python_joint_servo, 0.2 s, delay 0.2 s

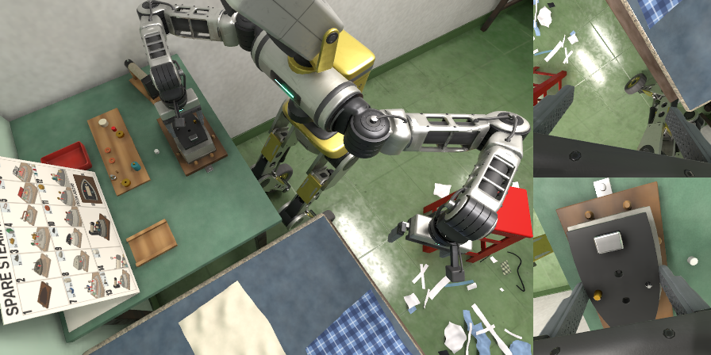R joints 85 54 -77 128 -87 99 -8, 338 -186 101, 0 0 -100, 99 -14 0, 82. L joints 90 144 -72 133 -77 104 -155, 90 479 147, 0 0 -100, 57 -82 0, 110. Torso joints 374. Base. Camera 463 395 863, -25 -35 -90, -79 61 -1
right.servo_j([1.478, 0.948, -1.341, 2.239, -1.521, 1.726, -0.146])
right.gripper.move(0.082)
left.servo_j([1.572, 2.522, -1.250, 2.317, -1.348, 1.808, -2.710])
left.gripper.move(0.110)
torso.move(0.374)
base.move(0.000, 0.000, 0.000)

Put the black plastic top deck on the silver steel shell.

right.servo_j([1.456, 0.950, -1.354, 2.243, -1.549, 1.711, -0.148])
right.gripper.move(0.072)
